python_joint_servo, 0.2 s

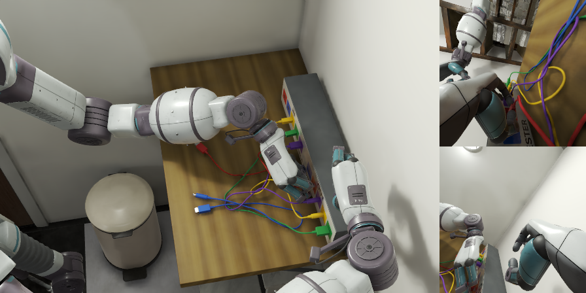R joints 65 38 -47 81 128 -54 -74, 776 -63 224, 16 67 -73, 9 72 68, 8, tips 24 38 133, 26 79 135, 9 55 93. L joints 36 15 -19 97 57 -58 -89, 759 23 46, 70 -18 -69, 8 98 -17, 3, tips 24 -42 133, 28 -73 136, 9 -56 79. Torso joints 533. Base. Camera 418 -640 1205, 10 58 -81, 98 -18 -1
right.servo_j([1.142, 0.661, -0.823, 1.418, 2.235, -0.937, -1.287])
right.gripper.move(0.008)
right.move_thumb(0.024, 0.038, 0.133)
right.move_index(0.026, 0.079, 0.135)
right.move_middle(0.009, 0.055, 0.093)
left.servo_j([0.621, 0.254, -0.331, 1.695, 0.988, -1.018, -1.546])
left.gripper.move(0.003)
left.move_thumb(0.024, -0.042, 0.133)
left.move_index(0.028, -0.073, 0.136)
left.move_middle(0.009, -0.056, 0.079)
torso.move(0.533)
base.move(0.000, 0.000, 0.000)

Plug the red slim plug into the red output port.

right.gripper.move(0.009)
right.move_index(0.026, 0.080, 0.135)
left.servo_j([0.670, 0.253, -0.342, 1.675, 0.981, -1.158, -1.380])
left.gripper.move(0.007)
left.move_thumb(0.024, -0.039, 0.133)
left.move_index(0.028, -0.077, 0.136)
